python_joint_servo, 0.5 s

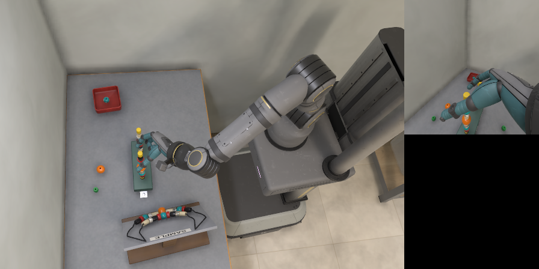R joints -28 15 -6 110 115 -55 -13, 541 43 993, 67 0 -74, 1 -100 0, 48, tips 32 -12 102, 17 61 105, 6 38 55. Torso joints 510. Base. Camera 570 431 1959, -19 -38 -90, -97 22 11
arm.servo_j([-0.490, 0.269, -0.097, 1.913, 2.012, -0.966, -0.229])
arm.gripper.move(0.048)
arm.move_thumb(0.032, -0.012, 0.102)
arm.move_index(0.017, 0.061, 0.105)
arm.move_middle(0.006, 0.038, 0.055)
torso.move(0.510)
base.move(0.000, 0.000, 0.000)

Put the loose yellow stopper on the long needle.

arm.servo_j([-0.456, 0.390, -0.089, 1.736, 2.078, -1.134, -0.579])
arm.gripper.move(0.043)
arm.move_thumb(0.078, -0.005, 0.080)
arm.move_middle(0.006, 0.038, 0.054)
